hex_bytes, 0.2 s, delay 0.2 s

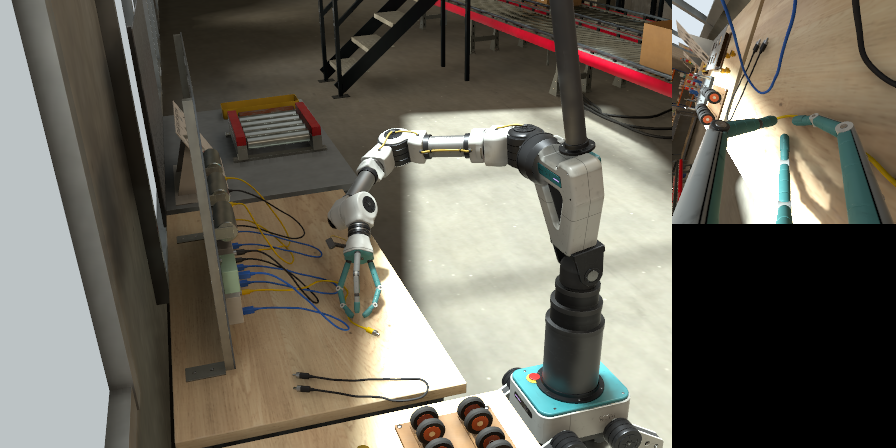R -9 963 1516, -7 60 -80, 6 80 60, 26, tips 0 -19 199, 17 12 200, -16 11 200. Base. Camera 986, -3 43 90, 100 7 0

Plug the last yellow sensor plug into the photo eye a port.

7F87C98377D36A06D7DBD8008008007F48037F4800800800800800800
